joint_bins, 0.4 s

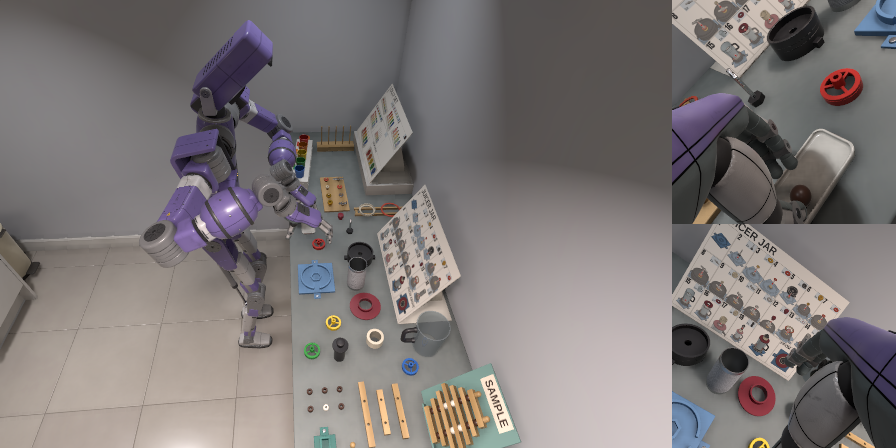R joints 110 110 -82 134 -95 74 -155, 292 -390 1193, 0 0 -100, 100 0 0, 96, tips 15 -12 123, 21 106 124, 4 106 125, -13 107 122. L joints 49 32 -89 125 8 -79 69, 293 -14 901, 0 0 -100, -91 42 0, 29, tips 15 -25 124, 24 -69 126, 7 -69 126, -10 -41 66. Torso joints 538. Base. Camera 267 -1187 2070, 9 69 -72, 100 -9 4

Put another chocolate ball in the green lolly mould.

128 128 128 128 128 128 128 255 128 128 128 128 128 128 128 128 128 128 128 128 124 127 126 121 123 135 128 78 128 128 128 128 128 128 128 128 128 128 128 128 128 128 128 128
